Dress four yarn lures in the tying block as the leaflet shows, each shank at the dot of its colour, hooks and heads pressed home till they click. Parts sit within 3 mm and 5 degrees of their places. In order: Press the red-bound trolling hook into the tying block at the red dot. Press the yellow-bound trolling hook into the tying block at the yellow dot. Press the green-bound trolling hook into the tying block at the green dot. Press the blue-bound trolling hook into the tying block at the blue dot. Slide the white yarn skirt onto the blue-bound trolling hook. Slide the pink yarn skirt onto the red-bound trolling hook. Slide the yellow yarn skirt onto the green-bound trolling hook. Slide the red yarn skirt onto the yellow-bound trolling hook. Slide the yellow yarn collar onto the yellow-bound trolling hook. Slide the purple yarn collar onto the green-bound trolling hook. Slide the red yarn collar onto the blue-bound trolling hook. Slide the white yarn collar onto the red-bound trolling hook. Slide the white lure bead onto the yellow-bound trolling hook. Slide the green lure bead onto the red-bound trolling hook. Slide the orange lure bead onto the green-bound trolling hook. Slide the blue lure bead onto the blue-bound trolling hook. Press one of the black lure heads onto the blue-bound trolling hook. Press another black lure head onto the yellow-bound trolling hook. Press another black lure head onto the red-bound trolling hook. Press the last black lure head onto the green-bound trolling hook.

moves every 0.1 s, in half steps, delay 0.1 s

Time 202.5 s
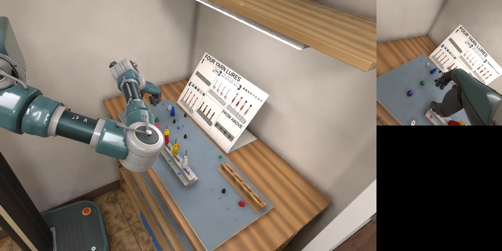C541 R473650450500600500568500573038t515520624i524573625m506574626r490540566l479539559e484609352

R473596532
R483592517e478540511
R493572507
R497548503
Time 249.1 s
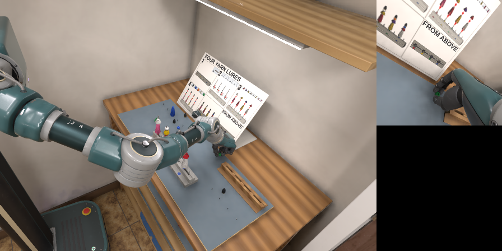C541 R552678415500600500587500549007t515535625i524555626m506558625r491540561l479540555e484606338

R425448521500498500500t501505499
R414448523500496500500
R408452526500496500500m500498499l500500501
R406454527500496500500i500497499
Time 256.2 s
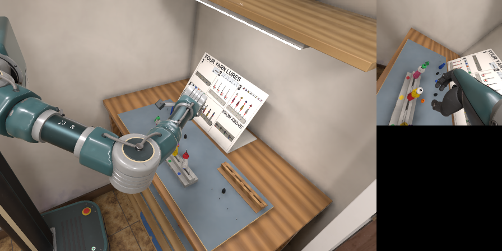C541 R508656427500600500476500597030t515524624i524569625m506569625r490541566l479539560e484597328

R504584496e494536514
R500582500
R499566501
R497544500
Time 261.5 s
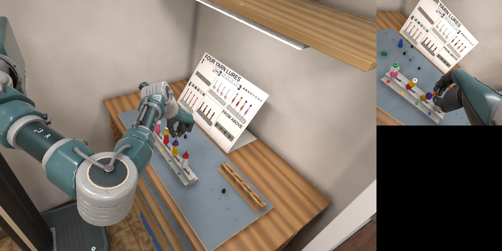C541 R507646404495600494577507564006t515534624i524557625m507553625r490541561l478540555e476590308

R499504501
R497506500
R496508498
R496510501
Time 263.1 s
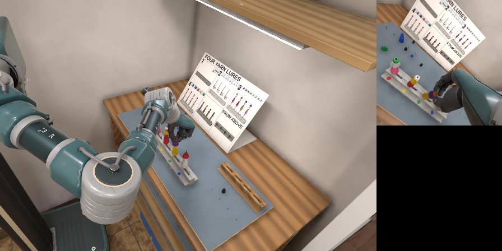C541 R507652404494599492576510564006t515534624i524557625m507553625r490541561l478540555e477592310

R497502503t499500500i500501500m500501500
Rt500499500
Rt500498500i500502500m500502500
R497500500t500498500i500502500m500503500
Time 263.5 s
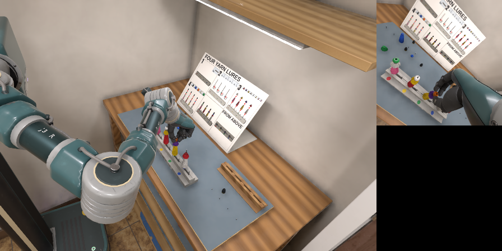C541 R507652404494599492577510564009t515532624i524558625m507553625r490541561l478540555e477592310

Rt500497500i500503500m500504500
Rt500492500i500508500m500513500r500500502l500500502
Ri500509500m500513500r500499503
Rt500496500r500499503l501499502
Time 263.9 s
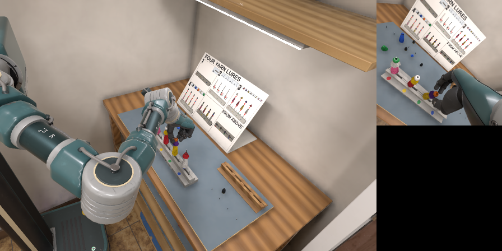C541 R507652404494599492576510564022t515527624i524564625m507562625r490541562l478540556e477592310

R499496501r500500502l501500502
R496480501r500500502e501486499
R497460503
R497440505l500500501
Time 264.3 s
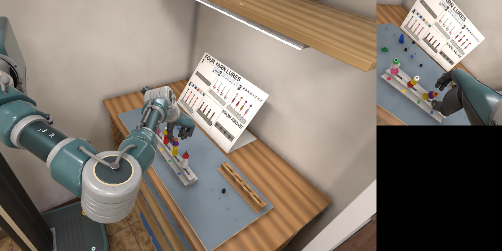C541 R507650404494599492577510564030t515524624i524569625m507569625r490541566l479539559e477591310

R496432514500502500500
R498454534501514499500
R498488552501526499500
R499514559500534497500
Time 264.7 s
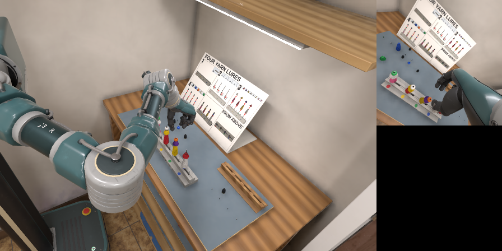C541 R507639409494600493581509558030t515524624i524569625m507569625r490540566l479539559e479587312

R501526555500538497500
R499530549500538497500e520518571
R497530545500538497500e517514570
R499528544500538494500e513520569
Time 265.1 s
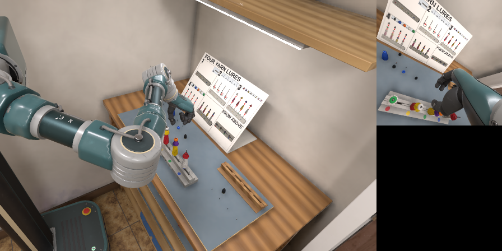C541 R507645420493600495593508535030t515524624i524569625m507569625r490540566l479539559e485591327

R499528544500538494500e509524570
R498526542500538497500
R496526541500538497500
R499526541500538497500
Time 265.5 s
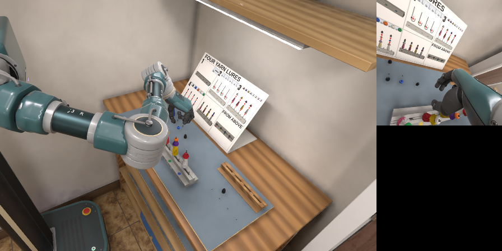C541 R508651429495600497600506507030t515524624i524569625m507569625r490540566l479539559e487595342

R499526541499538496500
R498526542500538494500
R496528544502538496500
R497530545500538497500
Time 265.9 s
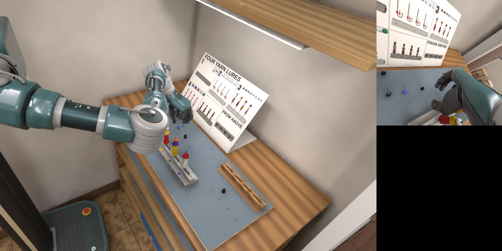C541 R508656438497600499598503479030t515524624i524569625m507569625r490540566l479539559e486600358

R499530547500538497500
R499534549500538497500e473516583
R499540549502536496500
R499552547500530494500
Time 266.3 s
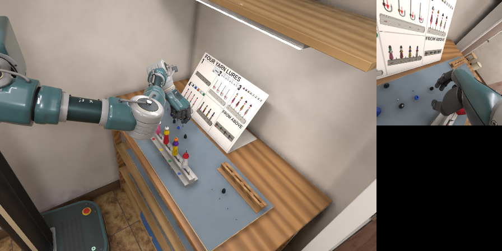C541 R508664448498600500588502453030t515524624i524569625m507569625r490540566l479539559e481605374

R498564537500520497500
R497558524500510500500
R498542510
R499522501
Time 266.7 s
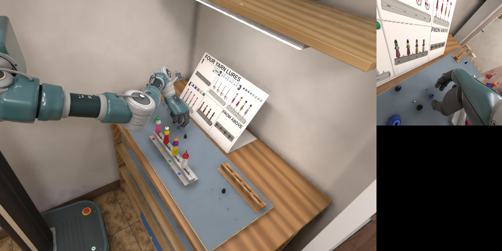C541 R508676455499600500581501442030t515524624i524569625m507569625r490540566l479539559e474611388

R497506500500500497500
hold
R497498500
R499502499t500502500i500497500m500498500
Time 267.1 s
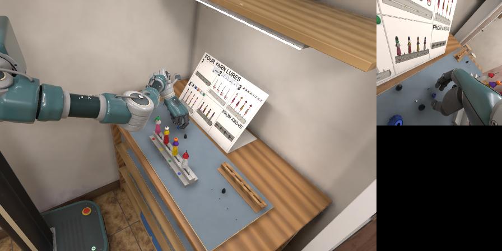C541 R508677455500600500581500442030t515524624i524569625m507569625r490540566l479539559e473612389

R499510499t500505500i500495500m500496500
R497520497500498500500i500495500m500496500
R496520498t500504500i500495500m500496500
R499514499t500504500i500495500m500496500
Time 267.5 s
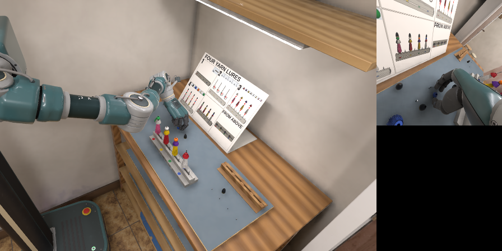C541 R508680455500600500582500442021t515529624i524564625m507565625r490540566l479539559e472613389

R497506500t500504500i500495500m500496500
Rt500504500i500495500m500496500
Rt500504500i500495500m500496500
Rt500504500i500494500m500496500
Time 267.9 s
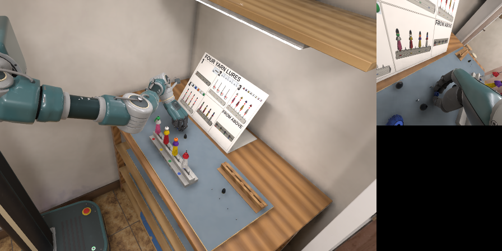C541 R508682455500600500582500442011t515533624i524558626m507560625r490540566l479539559e472614389

Rt500499500i499499499m500495500
Ri499500499m500495500
Rt501505499i499496499m500500499
Rt501509498r500500497l500500498
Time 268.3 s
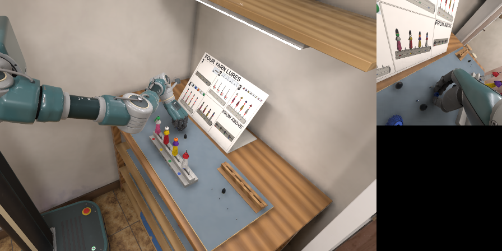C541 R508682454500600500582500442009t515532625i524557625m507555625r490540566l479539559e472614389

R497498500t500508498
R500486494t500505499m499499500r500500497l501500497
R506472486r500500497
R515458468500492500500r500501498l500501498e534476457
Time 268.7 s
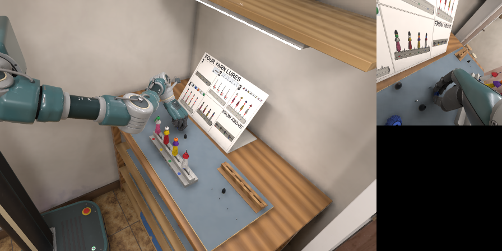C541 R509680454500600500582500442007t514535624i524556626m506558625r490540563l479539557e472614388

R524452449500484500500
R534450433500474500500
R535452428500468500500i499497499
R532458428500466500500t501504499
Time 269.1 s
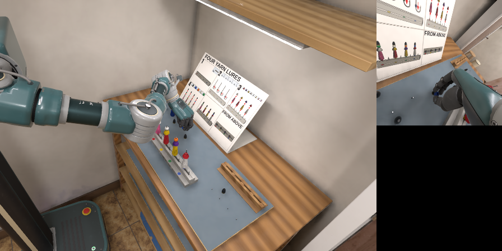C541 R515670443500600500589500454007t514535625i524555626m506557625r490541561l478540555e480609374

R528460432500464500500e526466399
R521464433500464500500e518464400
R515464433500466500500
R508466434500466500500t500504499
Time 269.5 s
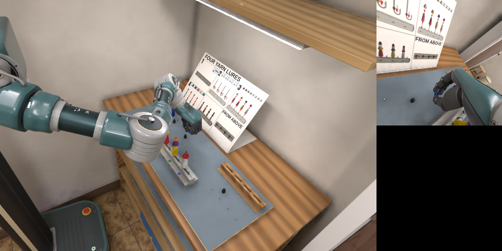C541 R521663428500600500598500479007t515535625i524555626m506557625r490541561l478540555e486602352

R502462434500464500500
R497462430500464500500
R493464429500466500500
R486464427500466500500e473466398
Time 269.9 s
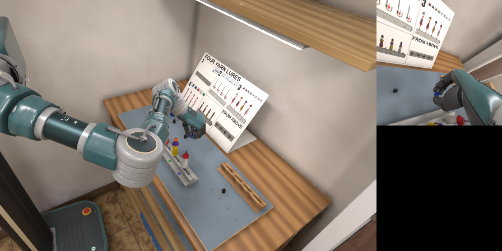C541 R522655413500600500600500505007t514535625i524555626m506557625r490541561l478540555e485596331

R480462424499466501500e466462399
R477462424499468501500
R479466428500474500500
R482480444500484500500
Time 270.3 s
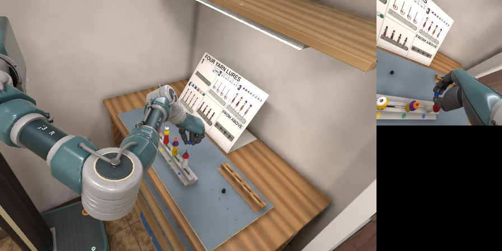C541 R518647397500600500596500528007t514535625i524555626m506557625r490541561l478540555e478589310

R488492462500492500500
R492498483
hold
hold
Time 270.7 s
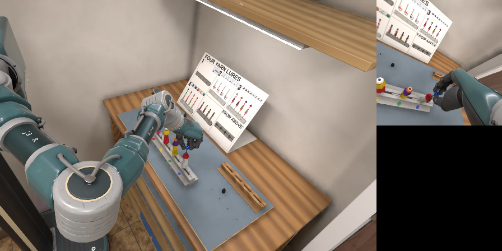C541 R516646390500600500594499533007t514535625i524555626m506557625r490541561l478540555e472587300

hold
R499500501500500506500
R499504501502500511500
R500506503502500511500
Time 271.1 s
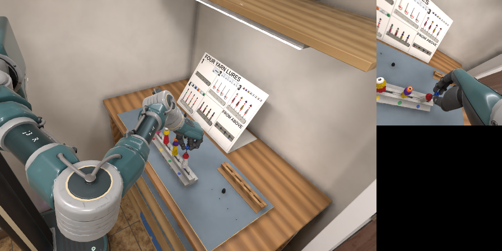C541 R516646390498600500594502533007t514535625i524555626m506557625r490541561l478540555e472587300

R499508501
R496508501
R496508501
R496510501
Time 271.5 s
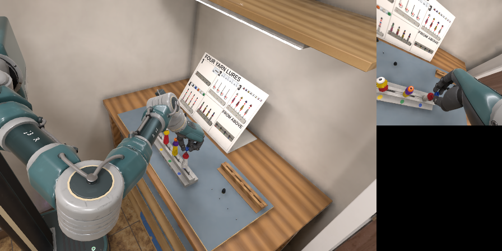C541 R516648390494600501594506534007t514535625i524555626m506557625r490541561l478540555e472587301

R499510501
R499510501
R497508500
R496510501
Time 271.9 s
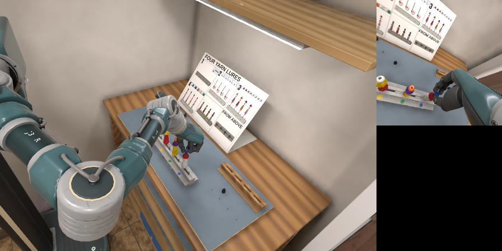C541 R516650390494600501594506533007t514535625i524555626m506557625r490541561l478540555e472588301

R496510501
R499508501
hold
hold
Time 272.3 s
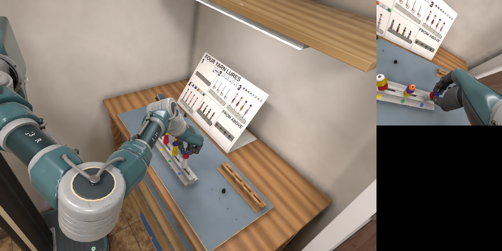C541 R516652390494600501594506533007t514534625i524555626m506557625r490541561l478540555e472589301

hold
Rt500502500i500499500
R496502501t499500500i500499500m500499500
Rt500499500i500501500m500501500
Rt500499500i500502500m500502500
Rt500498500i500503500m500503500
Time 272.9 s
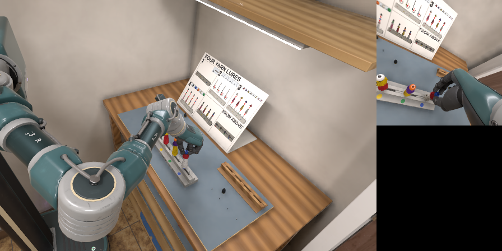C541 R516652390494600501594506533008t514533625i524555626m506557625r490541561l478540555e472589301

Rt500497500i500503500m500504500
Rt501492499i500511499m500509500r500500502l500500501
Rt501490499i500513499m500511500l500500502
Rt501493499r500500502
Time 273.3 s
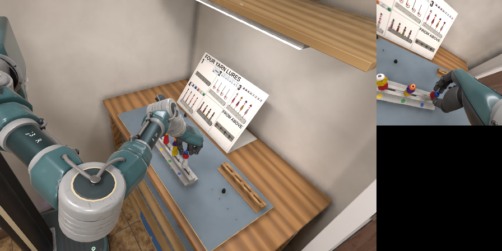C541 R516652390494600501594506533017t514529625i524560626m506563625r490541562l478540555e472589301

R500496500t501497500r500500502l500500502
R502484496
R506474489r500500502
R516484470r500499501
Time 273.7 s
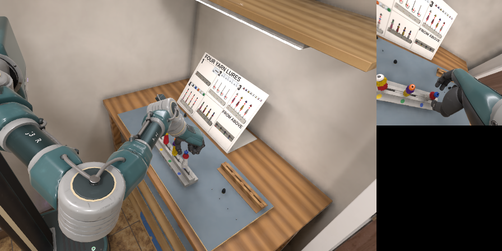C541 R516651390494600501594506533033t515523624i524571625m506571625r490541564l478540558e472588301

R530504452r500499501l501499501
R542526439500500497500
R550544436e481500479
R560554444499500496500e493502493
